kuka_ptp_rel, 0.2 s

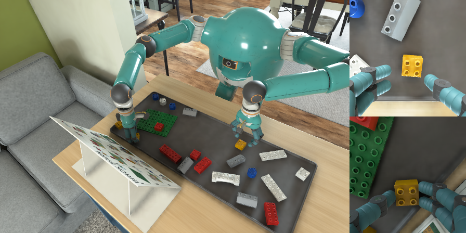R joints 122 48 -91 47 104 -86 -9, 691 -226 31, 1 -1 -100, 83 55 0, 30, tips 0 -25 146, 12 22 147, -12 22 147. L joints 129 72 -92 106 -76 81 -39, 511 190 56, 0 1 -100, -15 -99 -1, 45, tips 0 31 145, 12 -30 146, -12 -30 147. Torso joints 337. Base. Camera 1089 293 775, -56 -41 -72, -52 85 -8

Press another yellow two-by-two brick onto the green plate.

R: PTP_REL {A1 0.14, A2 -0.01, A3 0.04, A4 -0.04, A5 0.01, A6 -0.16, A7 0.01}
R: GRIP(10.7)
R: SET_thumb({thumb_x 0.0, thumb_y 22.4, thumb_z -11.6})
R: SET_index({index_x 0.0, index_y -17.8, index_z -8.1})
R: SET_middle({middle_x 0.0, middle_y -17.5, middle_z -7.7})
L: GRIP(45.0)
